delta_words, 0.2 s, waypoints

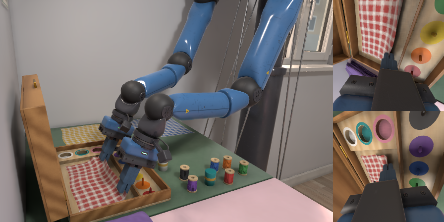R -179 377 726, -37 91 -20, 80 42 43, 2. L -92 376 563, -37 91 -20, 80 42 42, 2. Base. Camera 410, 1 29 96, 100 -5 0

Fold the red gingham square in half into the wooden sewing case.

R right 0 open 13 L away 1 open 13
